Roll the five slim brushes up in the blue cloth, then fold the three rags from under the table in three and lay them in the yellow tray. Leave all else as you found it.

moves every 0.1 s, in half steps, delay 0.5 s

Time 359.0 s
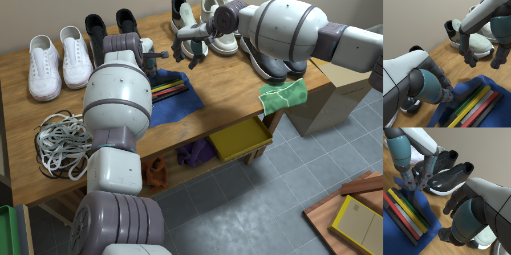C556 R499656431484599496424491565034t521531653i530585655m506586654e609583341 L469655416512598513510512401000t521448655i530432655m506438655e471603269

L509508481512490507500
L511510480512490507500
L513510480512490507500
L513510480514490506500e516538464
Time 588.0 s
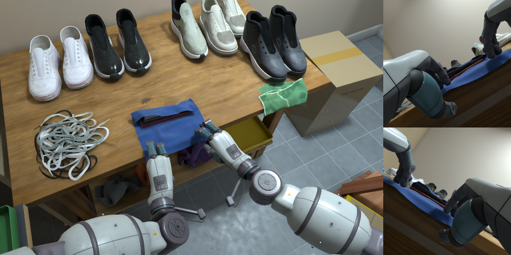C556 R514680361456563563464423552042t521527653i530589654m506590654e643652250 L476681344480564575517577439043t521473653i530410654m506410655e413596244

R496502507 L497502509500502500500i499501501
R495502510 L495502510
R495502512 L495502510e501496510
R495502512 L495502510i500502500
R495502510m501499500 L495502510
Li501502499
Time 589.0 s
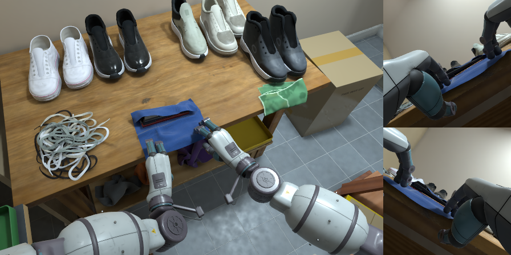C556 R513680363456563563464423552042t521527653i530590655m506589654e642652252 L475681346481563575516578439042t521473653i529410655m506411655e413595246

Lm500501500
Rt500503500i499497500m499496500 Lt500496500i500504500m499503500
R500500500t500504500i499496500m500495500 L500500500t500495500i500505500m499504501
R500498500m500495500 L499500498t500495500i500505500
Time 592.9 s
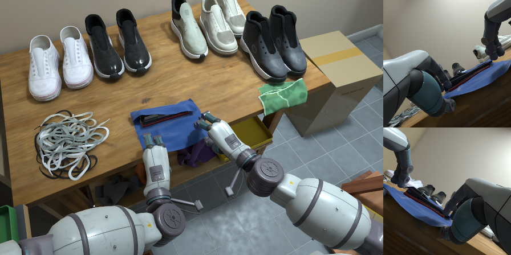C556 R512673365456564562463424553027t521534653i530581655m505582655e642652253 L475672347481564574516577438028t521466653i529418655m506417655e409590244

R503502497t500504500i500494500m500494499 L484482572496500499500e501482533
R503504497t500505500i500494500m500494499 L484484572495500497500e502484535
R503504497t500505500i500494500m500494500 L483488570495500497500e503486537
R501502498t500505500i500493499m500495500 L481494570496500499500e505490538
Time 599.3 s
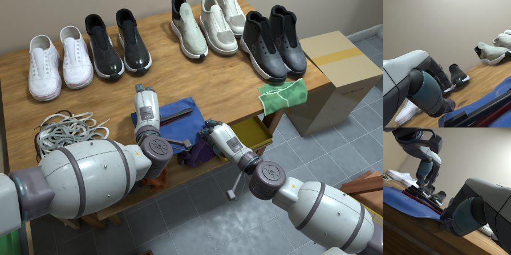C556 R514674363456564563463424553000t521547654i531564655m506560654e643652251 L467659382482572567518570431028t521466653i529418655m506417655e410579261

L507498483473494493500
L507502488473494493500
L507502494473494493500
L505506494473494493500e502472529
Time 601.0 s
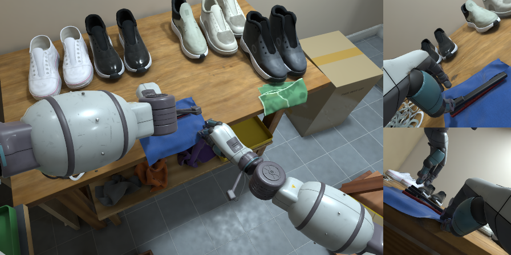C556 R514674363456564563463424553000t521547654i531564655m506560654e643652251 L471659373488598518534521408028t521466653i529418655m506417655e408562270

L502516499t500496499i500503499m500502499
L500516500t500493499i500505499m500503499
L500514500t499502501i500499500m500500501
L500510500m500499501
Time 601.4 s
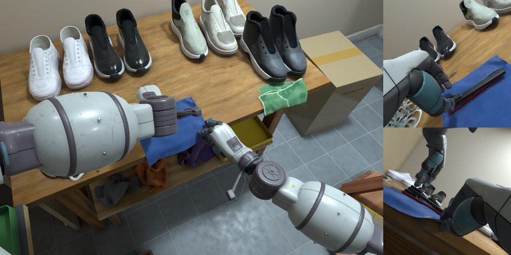C556 R514674363456564563463423553000t521547654i531564655m506560654e643652251 L472662372488598516535519408023t521464653i529420655m506420655e408563270

hold
hold
hold
hold
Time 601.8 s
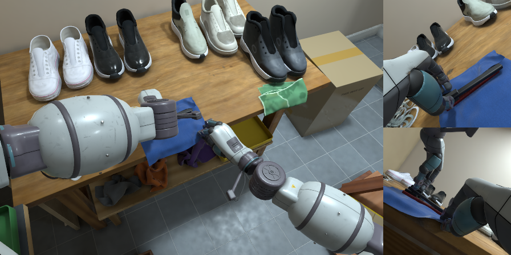C556 R514674363456564562463424553000t521547654i531564655m506560654e643652251 L472666371488598514535517408013t522458652i529425653m506423653e409565271

Lt500497500m500502500
Lt501494500i500503501m500505500
Lm500505500
Lt500495500i500504500m500506500
Lt500496500i500506500m500506500
Lt500496500i500506500m500506500
Lt500501500i500506500m500501500
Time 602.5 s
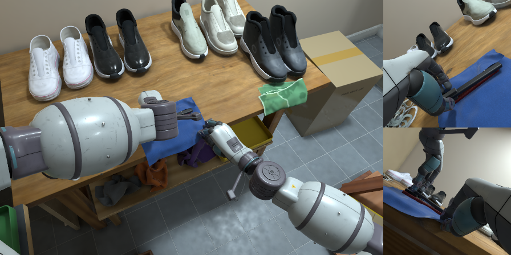C556 R514674363456564563463424553000t521547654i531564655m506560654e643652251 L472667371489598514535517408021t521463653i529421654m506421655e409566271

L500502500t500495499i500502499m500501499
Lt501490497i500503498m501502498
Lt501485495i500505497m501504497
Lt501487496m500504498
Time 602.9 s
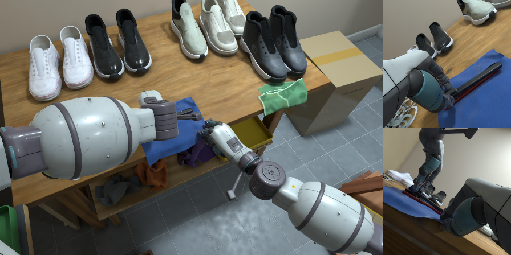C556 R514674363456564563463424553000t521547654i531564655m506560654e643652251 L472667371489598514535517408010t522457653i529426655m506428655e409566271

Li500508497m500505498
hold
hold
hold
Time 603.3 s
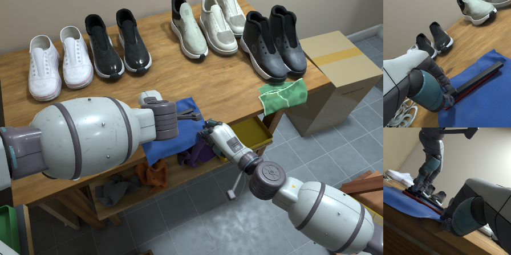C556 R514674363456564563463424553000t521547654i531564655m506560654e643652251 L472667371489598514535517408007t522456653i529428655m506429655e409566271

hold
hold
hold
hold
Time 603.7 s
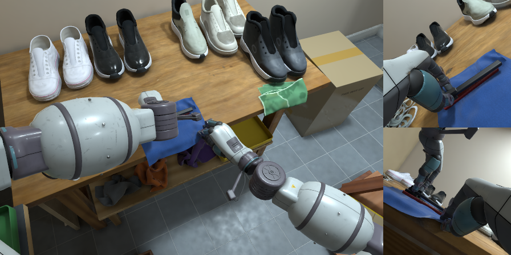C556 R514674363456564563463424553000t521547654i531564655m506560654e643652251 L472667371488598514535517408006t522455653i530428654m506429654e409566271

hold
Rt501513496i499492497m500500499 L500496500
Rt500492500i500513502m499517502 L500494500
R498500501t500469501i499532502m499540503 L500490500
R498502501t501464500i499541500m500542501 L500490500e498488501
R498504501t500470499i499530498m501525498 L500486500e496486501
R498506501t500485498i500515497m501513497 L500484500e496488499
R499510498 L500482500e495490497
R501506498m500504500 L499478502e495486497
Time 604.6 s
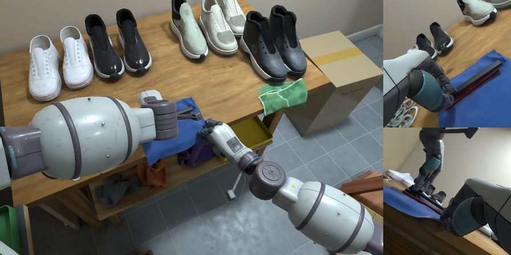C556 R514674363456564563463424553003t521545654i530569656m505569655e643652251 L472666371488598514535517408006t522455653i530428654m506429654e409565271

R504510493i500501500 L497482497
R507510488 L494484493
R507506483 L488482489
R508500479 L481482485
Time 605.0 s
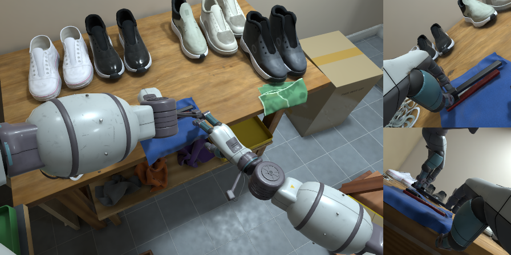C556 R513675363456565562463424553073t521511654i530605655m506604654e642652251 L472664371489598514535517408006t522455653i530428654m506429654e409563271

R510490478 L476486482
R509480481 L473492481e485486471
R503474489497502497500 L473496481e488486472
R494466500492502494500 L473498481e487490470
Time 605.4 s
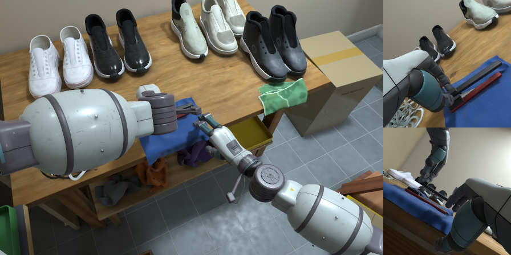C556 R514677361456564562463424553079t521508653i530607655m506608654e642651248 L471659371488598514535518408006t522455653i530428654m506429654e407560269

R485454506489502493500 L472498483e489492470
R482452510484502490500 L474500483e489492470
R476456518481502487500 L472496483e489490470
R473470523479502485500 L473498481e488492468
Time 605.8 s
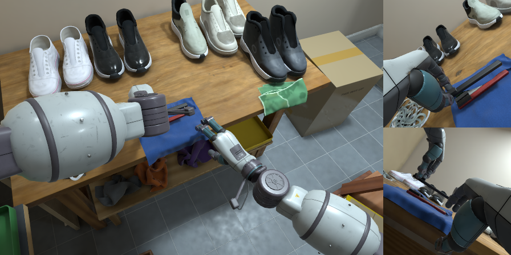C556 R516675357456564562463424553079t521508653i530607655m506608654e644650245 L467656367489598514535518408006t522455653i530428654m506429654e405558264

R467480529476504484500 L471500481e488494468
R464484532476504484500 L471496481e490492467
R460490533475502485500 L471498479e490492467
R461490537475502485500 L471496481e491490469
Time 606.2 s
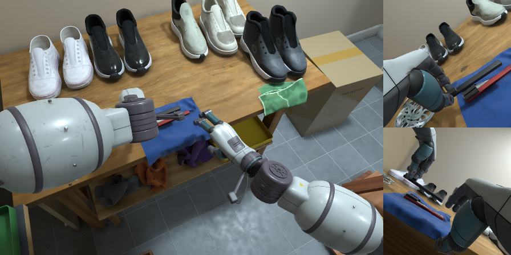C556 R513665358461573557460431561079t521508653i530607655m506608654e648651262 L460655363488598514535518408006t522455653i530428654m506429654e402556256

R461494539476504484500 L473498481499500498500
R461494539476504484500 L474496483
R460498541476504484500 L479498485
R458502542477504486500e421490563 L486500489
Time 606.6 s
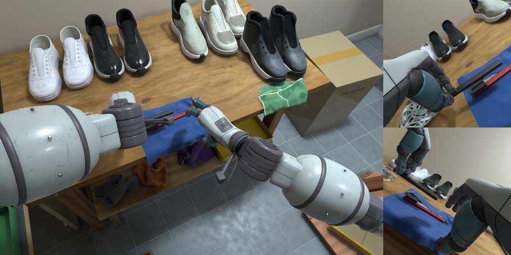C556 R507662364472585544455447572079t521508653i530607655m506608654e638652281 L454655359488598514535518408006t522455653i530428654m506429654e399554249

R457506544477506486500e428482572 L493500496
R459508546478506488500e440468591
R459510546478506488500e452456606
R463514544480506487500e450458592
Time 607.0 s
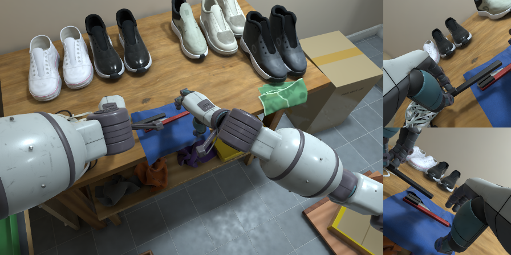C556 R500661371481593531452464580079t521508653i530607655m506608654e627653292 L449655356489598514535517408006t522455653i530428654m506429654e398553244

R469510536483504491500e454468564
R476506524488502493500e468476541
R489500514e486486523
Re498496507
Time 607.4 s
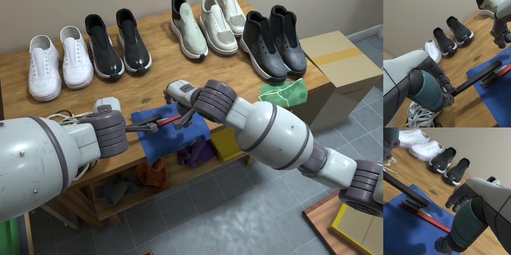C556 R490663380493599513453486587079t521508653i530607655m506608654e609646314 L447654355489598514535517408006t522455653i530428654m506429654e397553242

hold
R500500500
hold
hold
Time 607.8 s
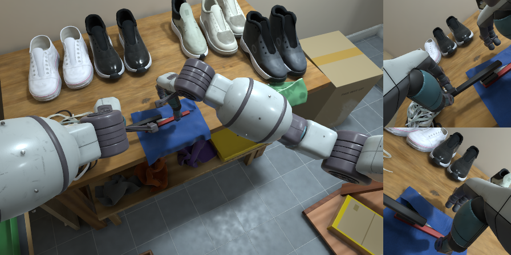C556 R485665386500600501455498589079t521508653i530607655m506608654e603641323 L447655355489598514535517408006t522455653i530428654m506429654e397553242

R498504499498500501500e502494508
R495508497e503490516
R493512498498500499500e502488520 L500500500
R491516497e499490517
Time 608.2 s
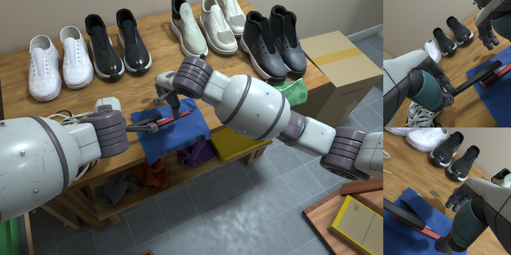C556 R485665387500600501455499589079t521508653i530607655m506608654e602641324 L447654355489598514535517408006t522455653i530428654m506429654e397553242

R487514498498500499500e493494511
R488516495e490498501
R493520496
R496518499
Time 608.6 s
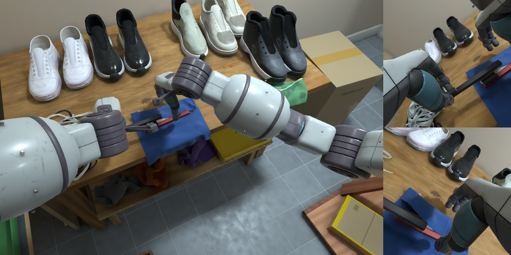C556 R484666387499600501455499589079t521508653i530607655m506608654e603640325 L447654355489598514535517408006t522455653i530428654m506429654e397553242

R499516498
R500512500
R500506500
hold
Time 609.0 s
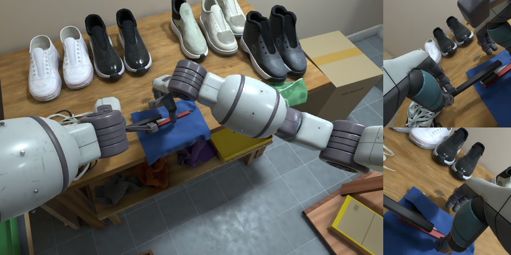C556 R482670386501600499455502589079t521508653i530607655m506608654e602638328 L447655355489598514535517408006t522455653i530428654m506429654e397553242

R500502500
hold
Rt500503500i500498500m500498500
R501502498501500502500t500506500i500495500m500495500
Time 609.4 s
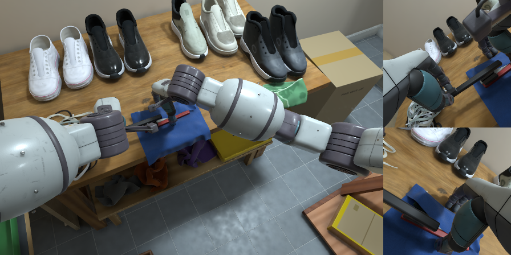C556 R482673386501600499455501589078t521508653i530607655m506607654e601639326 L447655355489598514535517408006t522455653i530428654m506429654e397553242

R503502495502500501500
R503502495502500501500t500505500i500495500m500495500
R503500495502500501500t500504500i500495500m500495500
R503500495505500503500t500504500i500495500m500495500
R503498495505500503500i500498500m500499500
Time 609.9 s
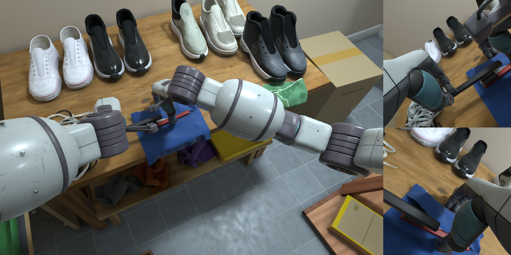C556 R482673386500600499455501589076t521510653i530606655m506607654e602639326 L447655355489598514535517408006t522455653i530428654m506429654e397553242

R503498495505500503500t500509500i500495500m500498500
R503500495505500503500t501514499i500491499m500496499
Rt501514498i500491499m500495499
Rt501509499i500493499m500495500
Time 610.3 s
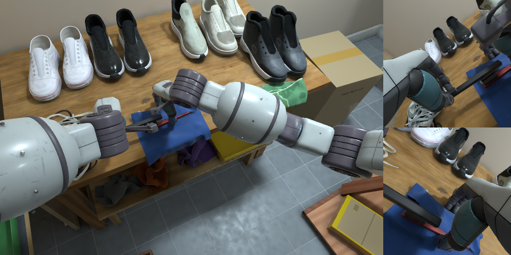C556 R482673385499600502455497589063t521516653i530599655m506600654e604640325 L447655355489598514535517408006t522455653i530428654m506429654e397553242

R500502500t500505500i500495500m500496500
Rt500503500i500497500
hold
Rt500503500
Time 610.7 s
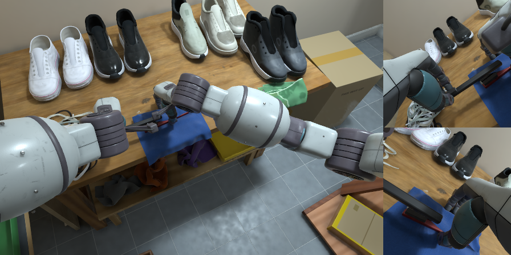C556 R483672384497600505455494589052t522523653i530595654m506597654e605641324 L447655355489598514535517408006t522455653i530428654m506429654e397553242

Ri500498500m500498500
Rt500502500i500499500
Rm500499500 Lt502487496i500507498m500504499
R500502500500500500500t500502500
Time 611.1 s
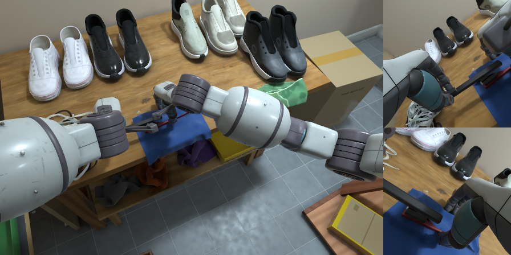C556 R482672384497600505455494589052t521522653i530594654m506595654e605641324 L447655354489598514535517408006t522455653i530428654m506429654e397553242

R500502500502500501500t500505499i500497500m500498500
R501500498507500504500t501510498i500494499m500496499
R503498495512500505500t501515498i500491499m500494499
R505498494512500507500i500491499
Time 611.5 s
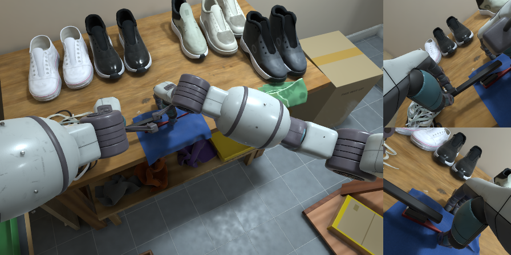C556 R483672384497600506455494589053t521521653i530594654m506595654e605641324 L447655355489598514535517408006t522455653i530428654m506429654e397553242

R505500494510500505500t501513498i500492499m500495499
R505502494507500504500m500494499
R505502494505500503500t500511498i500493499m500494499
R505504494505500503500t500508499i500494499m500496500
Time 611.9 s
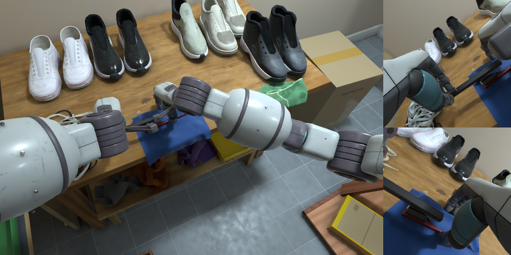C556 R483672383495599511455488589047t522525653i530591654m506593654e607642322 L447655355489598514535517408006t522455653i530428654m506429655e397553242

R503502495t500507499i500494499m500496500
R501500496502500501500i500494499m500496500
R501502498t501507499m500497500
Rt499489503i500505502m500501501
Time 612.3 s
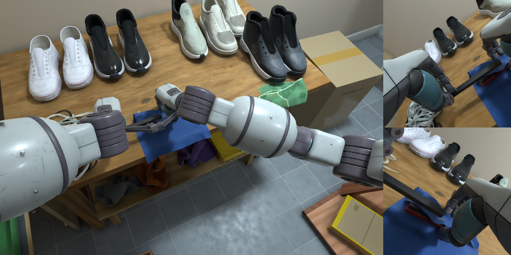C556 R483672382491598516455482588032t522534651i530586653m506589653e610643320 L447655355489598514535517408006t522455653i530428654m506429655e397553242

Rt499486503i500508502
Rt499486503i500508502
R500500500t500496500i500505501
Rt500498500i500500501
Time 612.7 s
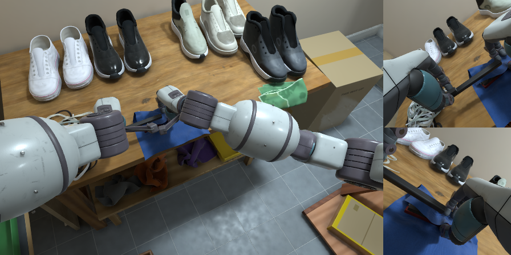C556 R484672381490598519456479587021t522540651i530580653m506584653e612644319 L447655355489598514535517408006t522455653i530428654m506429655e397553242

Ri500498500
Rt500504500i500495499m500498500
R498500501495500497500t500508500i500492499m500494500
R497500503492500494500t500511500i500491499m500491500
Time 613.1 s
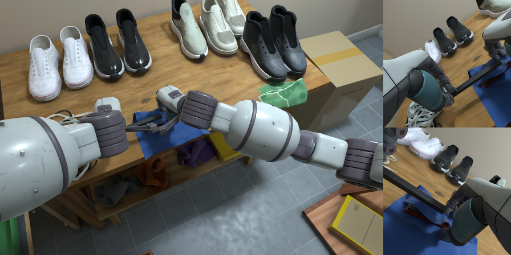C556 R484671381490598519456479587037t521530653i530588655m506585654e612644319 L447655355489598514535517408006t522455653i530428654m506429655e397553242

R495498506488500493500t500506500i500496500m500498500
R497498503488502493500t501504499i500496499m500499500
R497498503488500493500t501505498i500495499m500499499
R497498503490500495500
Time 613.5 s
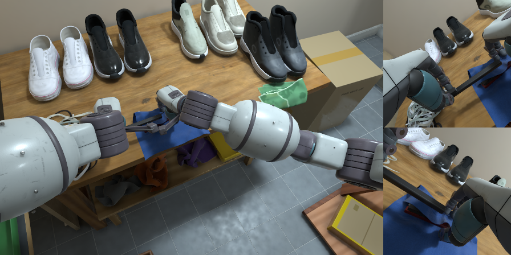C556 R484672381490598518456479587033t521531653i530585655m506584654e612644319 L447655355489598514535517408006t522455653i530428654m506429655e397553242

Rm500498500
R498498501498500499500t500502500i500498500
Rt500503500m500499500
Rt500504499i500497499m500498499
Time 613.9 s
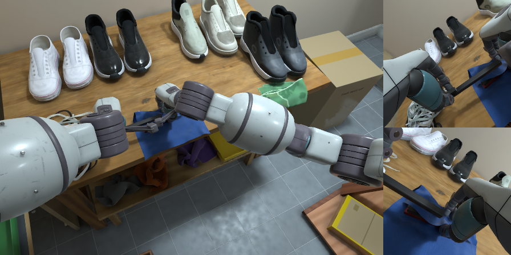C556 R483671382495599509455490589018t522541652i530578654m506579654e607642321 L447655355489598514535517408006t522455653i530428654m506429655e397553242

Rt500505499i500496499m500497499 Lt501488496m501505498
Rt500505499i500496499
Rt500505499m500498500
Rt500505499i500497499m500498500
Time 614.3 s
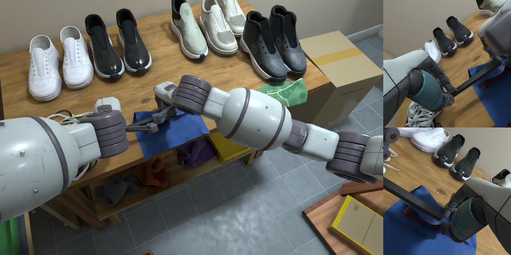C556 R483670382497600506455493589012t522544652i530575654m506577654e606642322 L447655355489598514535517408006t522455653i530428654m506429655e397553242

Rt501506498i500496499m500497500
hold
Rt500499500i500500501m500499500
Rt500496502i500502501m500501501
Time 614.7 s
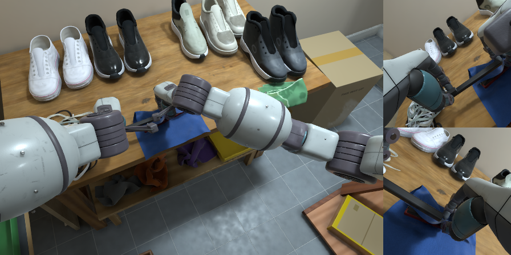C556 R483670382497600506455493589004t522548651i530571653m506574653e606642322 L447655355489598514535517408006t522455653i530428654m506429655e397553242

Rt500497502i500501501
R500500500502500501500t500499501m500500501
R500498500505500503500t500502500i500498500m500499500
R501498498507500504500t500503499m500498499
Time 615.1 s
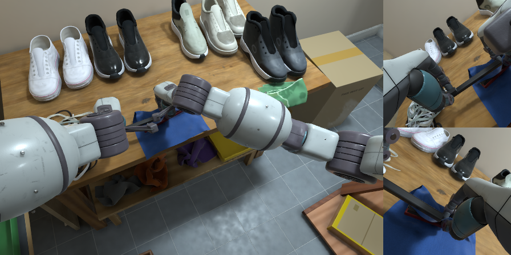C556 R483670382497600506455493589000t522550650i530569653m506572653e606642322 L447655355489598514535517408006t522455653i530428654m506429655e397553242

Rt500503499i500498499
R502500499505500503500i500498499
Rt500502499m500499500
hold
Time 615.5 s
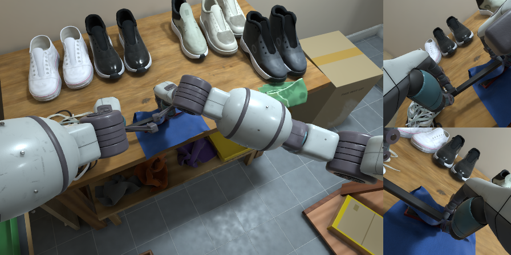C556 R483670382496600507455492589003t522548652i530570654m506572654e606642322 L447655355489598514535517408006t522455653i530428654m506429655e397553242

hold
R500496500498498499500t500503499m500499500
R499490502496498499500i500497499
R500486506493496498500
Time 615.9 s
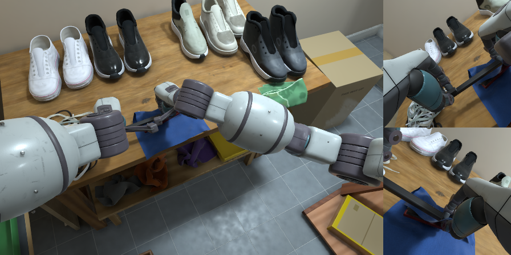C556 R483670382494599512455487589000t522550651i530569653m506571653e607642321 L447655355489598514535517408006t522455653i530428654m506429655e397553242

R500484506491494498500
R498482509491494498500t500504499
R497482509494494500500
R495482512494494502500
R495486512495494504500t500504499i499496499
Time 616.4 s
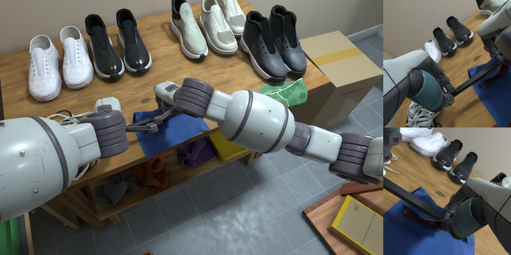C556 R483669382494599510455488588000t522550651i530569653m506569653e607642322 L447655355489598514535517408006t522455653i530428654m506429655e397553242

R493488512495492504500t500505499
R494488514495492504500m500499500e502486520
R493488517493494504500i500495499e500486521
R493490519493494504500t501506498m500498500
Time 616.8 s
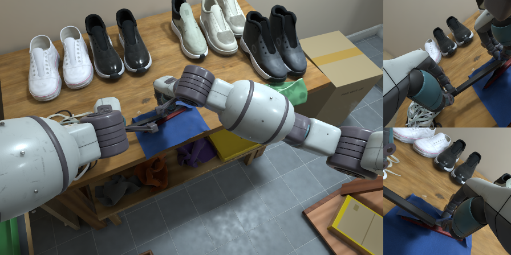C556 R483665384495600505451493587000t522550651i530569653m506569653e606640325 L447655355489598514535517408006t522455653i530428654m506429655e397553242

R493494517492494502500t501507498i500494498
R493492519494494502500i500494498
R493494517495496504500t501508498i500493498m500499500
R494498516495496504500t501509497
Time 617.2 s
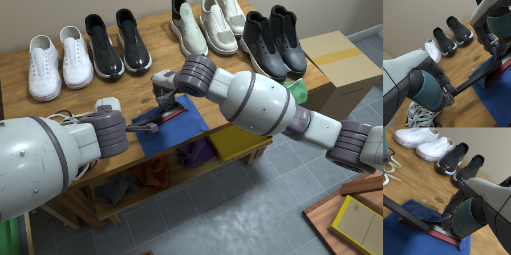C556 R481662386492600500446495584000t522550652i529569654m506569653e607638329 L447655355489598514535517408006t522455653i530428654m506429655e397553242

R494498514496496501500i500492497m500498499
R495498512498496501500t501510497
R497498505i499492497
hold
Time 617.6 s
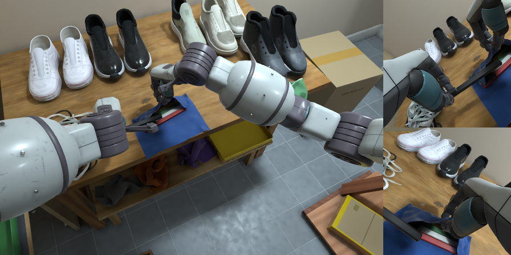C556 R479660390490599495442499582000t522551652i530569654m506567653e605635333 L447655355489598514535517408006t522455653i530428654m506429655e397553242

Ri499491497
hold
hold
Rm500498500
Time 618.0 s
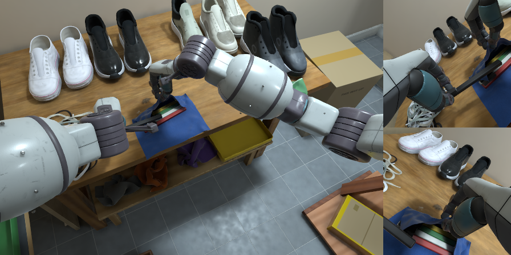C556 R478660393489599492440500580000t521551652i530569654m506566653e604634334 L447655355489598514535517408006t522455653i530428654m506429655e397553242

hold
Rt502510497
R497502505
R495502510i500490497
R490502516t502511496
R487504519m500498499
R485506519
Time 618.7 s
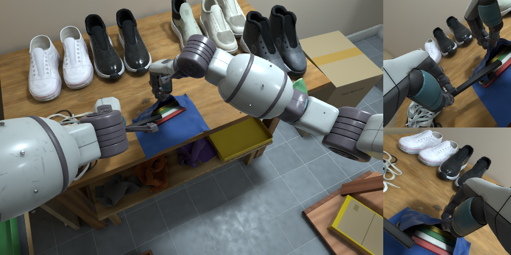C556 R478660393489599492440500580000t521551652i530569654m506565653e605634334 L447655355489598514535517408006t522455653i530428654m506429655e397553242

R487508519
R487508519
R489510518501500498500
R489510514
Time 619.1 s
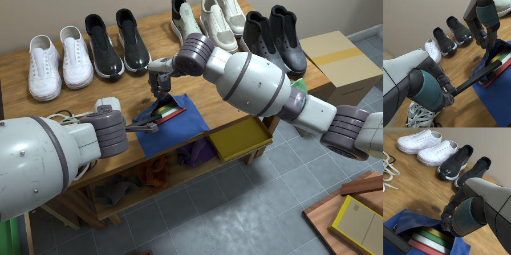C556 R477660395489599492440500580000t521551652i530568655m506565653e603633335 L447655355489598514535517408006t522455653i530428654m506429655e397553242

R492508509
R495504506
hold
hold
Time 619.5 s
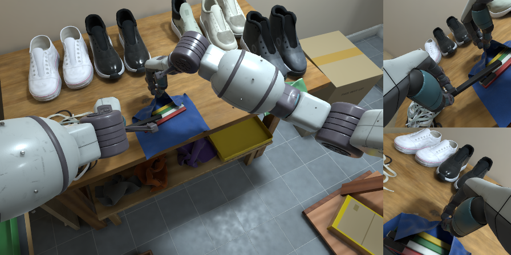C556 R474662400490599492440500580000t521551652i530568655m506565653e599631337 L447655355489598514535517408006t522455653i530428654m506429655e397553242

hold
hold
hold
hold
